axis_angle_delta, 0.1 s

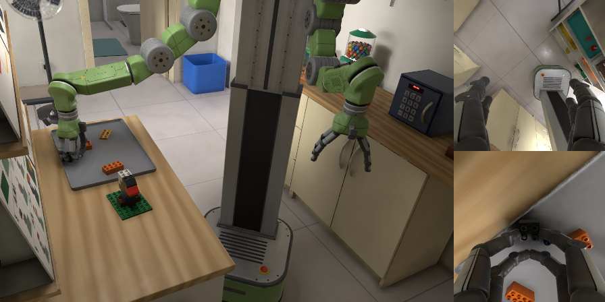R 373 -569 25, 0 0 -100, -99 -14 0, 25, tips 18 -20 145, 18 21 146, -18 5 140, -18 -5 140. L 354 291 205, 0 0 -100, 0 -100 0, 126, tips 18 74 147, 18 -74 147, -18 -74 147, -18 74 147. Base. Camera 1341 169 781, -83 -18 -53, -25 96 7

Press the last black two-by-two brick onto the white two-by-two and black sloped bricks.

right position: 0.4 0.9 2.1; rotation: 0.05 0.04 -1.00 1.3; gripper: 1.0; thumb: 0.0 2.7 -1.3; index: 0.0 -3.8 -2.0; middle: 0.0 -2.1 -1.2; ring: 0.0 2.1 -1.2
left rotation: -0.99 0.06 -0.09 0.1
base: 0.0 0.0 0.0
